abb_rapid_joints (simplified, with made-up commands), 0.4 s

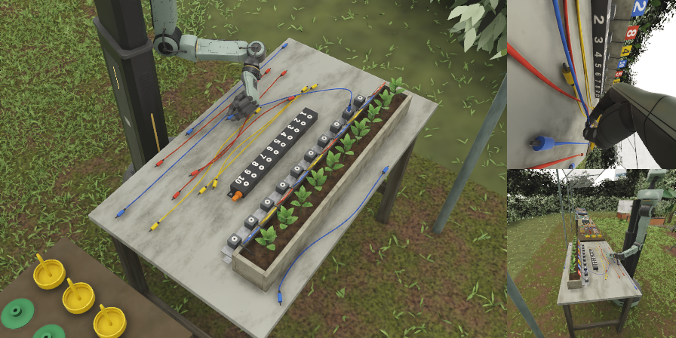R joints 39 -10 101 -66 -101 25, 128 -315 845, -85 2 -52, -4 -100 3, 0, tips 19 43 148, 21 71 150, 8 53 78, -14 50 70. Torso joints 702. Base. Camera -614 -1542 2270, 36 52 -77, 83 -56 0
MoveAbsJ [39.4,-9.9,101.2,-66.1,-100.5,24.8], v10, fine, tool0;
g_MoveTo 0.0;
Set_thumb [19.4,43.4,147.8];
Set_index [21.2,71.4,150.1];
Set_middle [8.4,53.3,78.0];
Set_ring [-13.5,50.2,69.7];
Set_torso [701.7];
Set_base [0.0,0.0,0.0];

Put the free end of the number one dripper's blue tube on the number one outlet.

MoveAbsJ [39.4,-9.9,101.5,-66.3,-100.8,24.3], v10, fine, tool0;
Set_thumb [19.4,46.9,147.0];
Set_index [21.6,67.6,149.1];
Set_middle [8.4,53.0,79.6];
Set_ring [-13.5,50.3,70.8];
